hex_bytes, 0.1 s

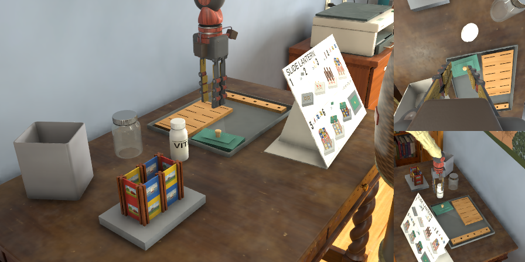R 27 454 1107, 0 100 -1, -68 1 74, 42. Base. Camera 629, -1 45 89, 100 3 0

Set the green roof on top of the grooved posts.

77282B8347F9803727AE8800800800
